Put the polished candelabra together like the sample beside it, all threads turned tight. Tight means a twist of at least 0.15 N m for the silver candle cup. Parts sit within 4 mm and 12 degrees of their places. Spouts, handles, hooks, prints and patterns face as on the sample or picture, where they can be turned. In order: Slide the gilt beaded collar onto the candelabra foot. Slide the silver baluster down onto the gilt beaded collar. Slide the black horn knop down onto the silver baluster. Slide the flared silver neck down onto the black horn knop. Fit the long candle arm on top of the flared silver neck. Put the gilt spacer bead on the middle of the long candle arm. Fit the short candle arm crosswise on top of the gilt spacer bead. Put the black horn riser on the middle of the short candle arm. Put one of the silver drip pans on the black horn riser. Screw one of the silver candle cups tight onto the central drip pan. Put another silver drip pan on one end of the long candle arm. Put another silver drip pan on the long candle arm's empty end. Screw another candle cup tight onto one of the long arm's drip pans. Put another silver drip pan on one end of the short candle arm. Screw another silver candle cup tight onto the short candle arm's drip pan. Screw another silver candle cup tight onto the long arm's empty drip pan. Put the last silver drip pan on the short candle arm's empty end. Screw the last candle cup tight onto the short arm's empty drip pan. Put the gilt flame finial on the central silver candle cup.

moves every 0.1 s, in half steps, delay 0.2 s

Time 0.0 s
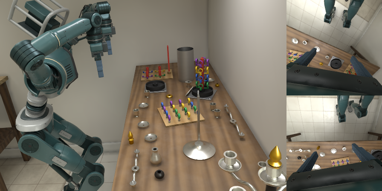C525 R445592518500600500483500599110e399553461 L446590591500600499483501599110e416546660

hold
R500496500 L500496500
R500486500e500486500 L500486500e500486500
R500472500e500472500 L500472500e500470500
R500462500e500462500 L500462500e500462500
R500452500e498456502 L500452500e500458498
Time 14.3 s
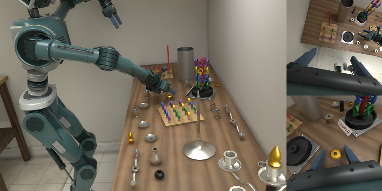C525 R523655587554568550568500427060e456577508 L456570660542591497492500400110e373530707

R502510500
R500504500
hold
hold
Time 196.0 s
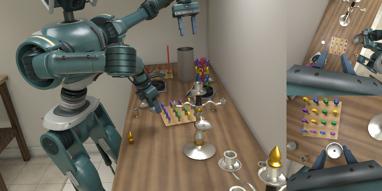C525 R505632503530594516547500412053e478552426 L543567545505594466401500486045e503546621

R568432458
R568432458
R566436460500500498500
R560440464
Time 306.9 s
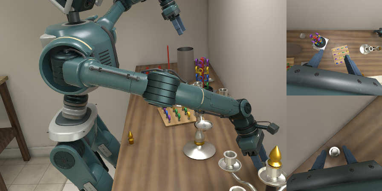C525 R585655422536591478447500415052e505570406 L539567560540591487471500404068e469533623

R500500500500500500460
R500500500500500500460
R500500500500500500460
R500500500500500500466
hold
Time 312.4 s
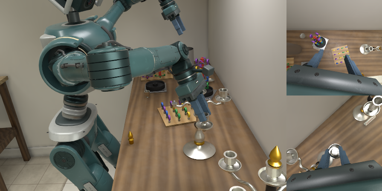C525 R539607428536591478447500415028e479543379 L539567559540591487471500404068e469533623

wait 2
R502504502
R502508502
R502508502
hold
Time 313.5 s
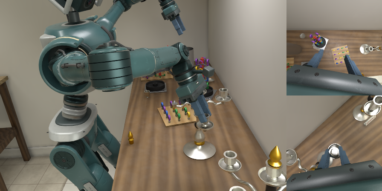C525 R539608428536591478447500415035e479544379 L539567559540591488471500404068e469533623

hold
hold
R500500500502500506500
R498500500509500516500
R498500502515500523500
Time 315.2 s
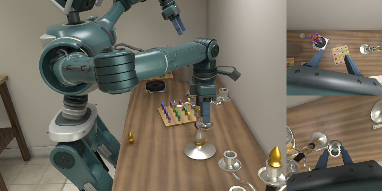C525 R538608430500600500514500401039e482546380 L539567559540591487471500404068e469533623

R500502500500400498500
R500500500500400498500
R500500500498400498500e500500500
R500500500498400500500
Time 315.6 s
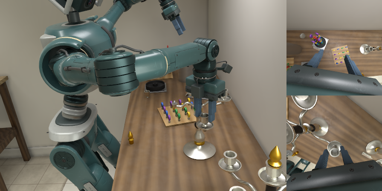C525 R538608430500600500579500438039e482548380 L539567559540591487471500404068e469533623

R500500500500400500500
R500500500500400500500
R500500500500400498500e500500500
R500500500500400498500
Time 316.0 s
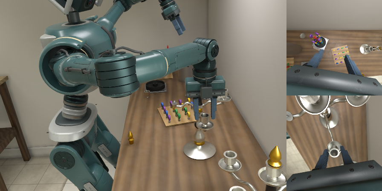C525 R538608430500600500599500511039e482548380 L539567560540591487471500404068e469533623

R500500500500400500500
R500500500500400500500
R502500500500400498500
R500500498498400498500e500500500
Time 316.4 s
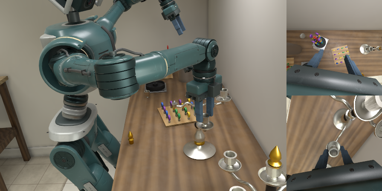C525 R538608430500600500564500577039e482549380 L539567560540591487471500404068e469533623

R500500500498400500500
R500500502500400500500
R500502500500400500500
R500500498500422498500e498496500
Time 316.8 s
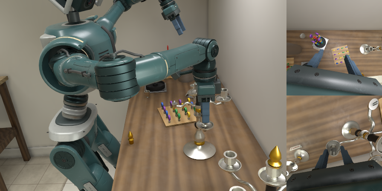C525 R538608430500600500493500600039e482550380 L539567560540591487471500404068e469533623

R500500500500464500500
hold
hold
hold
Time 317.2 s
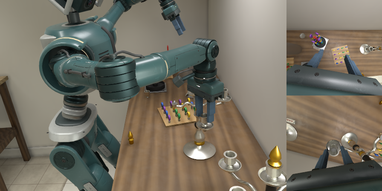C525 R538608430500600500450500587039e482550380 L539567560540591487471500404068e469533623

R500500500500500500461
hold
hold
R498500502500500500500
hold
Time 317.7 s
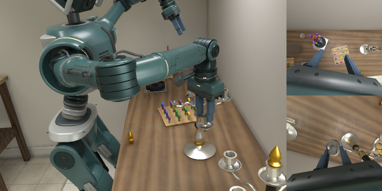C525 R538608429500600500450500587029e482550380 L539567559540591488471500404068e469533623

hold
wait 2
R498500502500524500500
R498500502500568500500
R498500502500598500500
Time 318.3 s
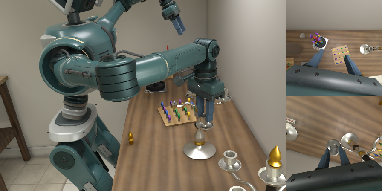C525 R538608429500600500457500590028e482550380 L539567559540591488471500404068e469533623

R498500502500606502500
R498500502502608502500
R498500504502608502500e498490500
R498500504502608502500
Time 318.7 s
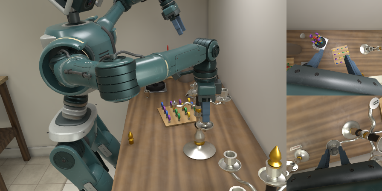C525 R538608429500600500532500595028e482550380 L539567559540591488471500404068e469533623

R498500506502610500500
R498500506502610500500
R500500506502608502500
R500500506502608502500e502494502
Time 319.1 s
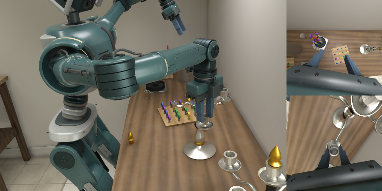C525 R538608429500600499592500540028e482548380 L539567559540591488471500404068e469533623

R500500506502608500500
R500500506502608500500
R502500506502608502500e502492504
R502500508502608502500
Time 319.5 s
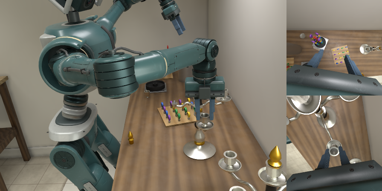C525 R538608429500600499592500461028e481548380 L539567559540591488471500404068e469533623

R502500508502608502500
R502500506504610500500
R500500506504608500500e500492502
R500500506504608500500
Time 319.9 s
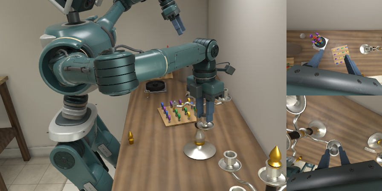C525 R538608429500600499534499406028e482547380 L539567559540591488471500404068e469533623

R502500506504608502500
R502500504504608502500
R502500504502610500500e498488502
R502500502502610500500
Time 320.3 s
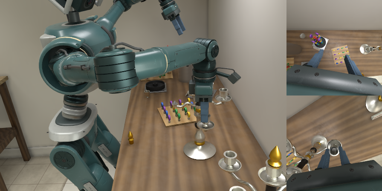C525 R538608429499600499454499411028e482545381 L539567559540591488471500404068e469533623

R500500502502608500500
R500500502502606500500
R500500500502608500500
R498500500500608500500e498492500
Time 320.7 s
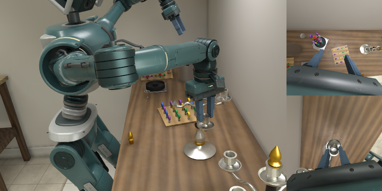C525 R538608430499600500404499474028e482544381 L539567560540591487471500404068e469533623

R498500500500608500500
R498500500500582500500
R498498500500538500500
R496498500500510500500
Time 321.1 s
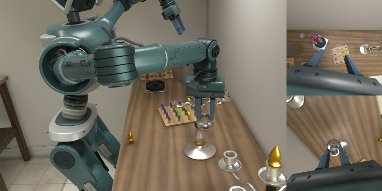C525 R539608429500600500411500546028e482542381 L539567559540591488471500404068e469533623

hold
hold
R498498500500498500511
hold
hold
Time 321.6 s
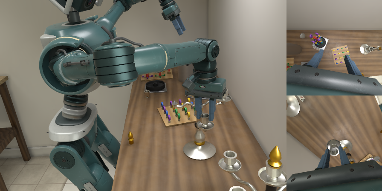C525 R539608429500600500414500551028e482542381 L539567559540591488471500404068e469533623

R498500500
R500502500500476500500
R500500500500434500500e500500500
R500500500500406500500
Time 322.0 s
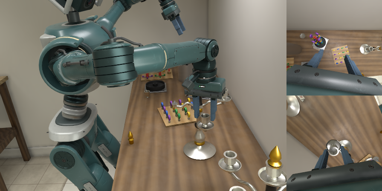C525 R538608430500600500412500548039e481543381 L539567559540591487471500404068e469533623

R500500500500398498500
R500500500500396498500
R500500500500396498500e500500500
R500500500498396498500
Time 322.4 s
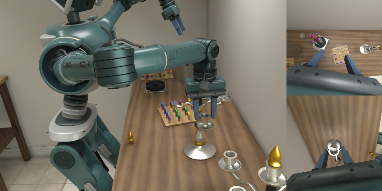C525 R538608430500600500402500480039e481544380 L539567560540591487471500404068e469533623

R500500500498396498500
R500500500500396500500
R500500500500396500500
R500500500500396500500e500502500
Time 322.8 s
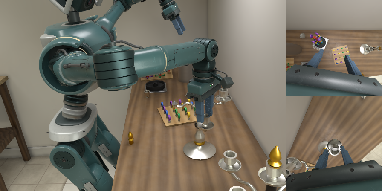C525 R538608430500600500446500416039e482545380 L539567560540591487471500404068e469533623

R500500500500396498500
R502498500500396498500
R500500500498396500500
R500500500500396498500e500500500
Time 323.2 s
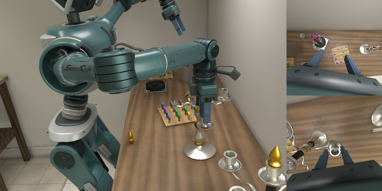C525 R538608430500600500522500403039e482546380 L539567560540591487471500404068e469533623

R500502500500396498500
R500500500500396500500
R500500500500396500500
R500500500500396498500
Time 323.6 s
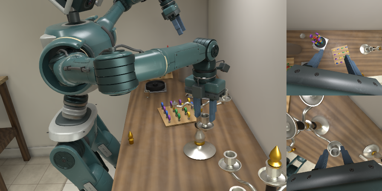C525 R538608430500600500585500448039e482547380 L539567560540591487471500404068e469533623

R500500500500396498500e500500500
R500500500498396500500
R500500500498396500500
R500500500500396500500
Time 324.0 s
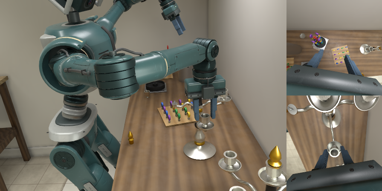C525 R538608429500600500597500525039e482548380 L539567559540591487471500404068e469533623

R500500500500396498500e498502498
R500500500500420498500
R500500500500462500500
hold
